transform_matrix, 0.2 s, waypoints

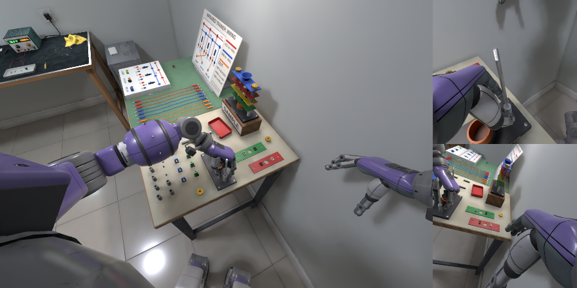R 328 -249 200, -8 16 -98, 91 42 0, 96, tips 15 -12 123, 21 106 124, 4 106 125, -13 107 122. L 348 59 49, -38 -18 -91, -42 91 0, 11, tips 16 -29 125, 15 -65 126, 7 -45 64, -10 -42 58. Base. Camera 93 20 605, 56 16 -82, 27 -96 0
right matrix: -0.416 0.906 -0.075 0.328 0.893 0.423 0.156 -0.249 0.173 -0.003 -0.985 0.200; gripper: 0.096; thumb: 0.015 -0.012 0.123; index: 0.021 0.106 0.124; middle: 0.004 0.106 0.125; ring: -0.013 0.107 0.122
left matrix: -0.821 -0.421 -0.385 0.348 -0.382 0.907 -0.176 0.059 0.423 0.003 -0.906 0.049; gripper: 0.011; thumb: 0.016 -0.029 0.125; index: 0.015 -0.065 0.126; middle: 0.007 -0.045 0.064; ring: -0.010 -0.042 0.058
base: 0.000 0.000 0.000

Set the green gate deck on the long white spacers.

left matrix: -0.822 -0.421 -0.385 0.348 -0.382 0.907 -0.176 0.059 0.423 0.003 -0.906 0.050; gripper: 0.015; thumb: 0.016 -0.026 0.124; index: 0.016 -0.067 0.126; middle: 0.007 -0.043 0.072; ring: -0.010 -0.041 0.063
